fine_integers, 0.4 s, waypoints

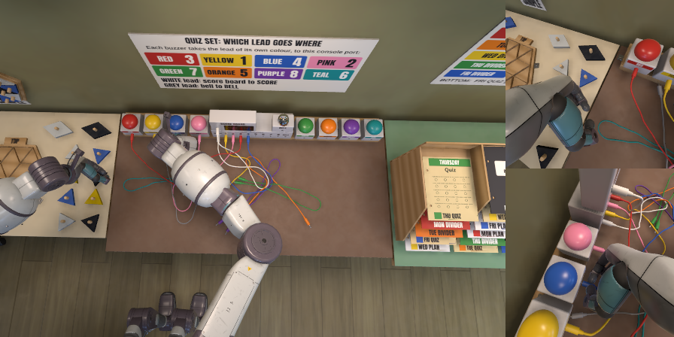R 836 -94 46, 31 54 -78, -1 -82 -57, 0, tips 24 44 134, 28 68 136, 9 56 79. L 674 151 87, -18 -54 -82, -55 -64 54, 10, tips 24 -36 133, 26 -80 135, 9 -54 93. Base. Camera 469 -405 1236, 22 0 -98, 3 -100 1
83616,-9439,4590,-25058,1402,-3887,0,2371,4357,13355,2765,6805,13638,857,5596,7860,67425,15094,8686,24099,-8025,5,1025,2432,-3650,13318,2610,-8021,13549,877,-5409,9258,0,0,0

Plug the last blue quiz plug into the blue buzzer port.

84781,-9363,4802,-25042,1366,-3919,0,2819,6352,12248,3161,4751,12191,855,5598,7849,67488,15140,8589,24094,-8018,-6,1015,2407,-3612,13316,2578,-8087,13519,877,-5411,9270,4,4,1
